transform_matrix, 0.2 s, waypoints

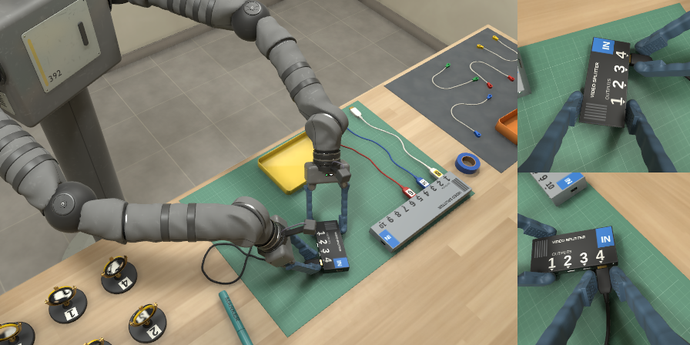R 788 -11 23, 47 40 -79, 65 -76 -1, 18. L 775 93 22, 36 -45 -82, -78 -63 0, 59. Camera 958 -537 1013, -32 54 -78, 84 54 2
right matrix: 0.604 0.647 0.467 0.788 0.506 -0.763 0.403 -0.011 0.617 -0.007 -0.787 0.023; gripper: 0.018
left matrix: 0.515 -0.777 0.362 0.775 -0.632 -0.630 -0.451 0.093 0.579 0.004 -0.816 0.022; gripper: 0.059

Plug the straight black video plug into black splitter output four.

right matrix: 0.601 0.651 0.463 0.791 0.512 -0.759 0.403 -0.007 0.614 -0.005 -0.789 0.024; gripper: 0.000
left matrix: 0.475 -0.823 0.311 0.770 -0.667 -0.567 -0.483 0.087 0.574 0.022 -0.819 0.020; gripper: 0.049
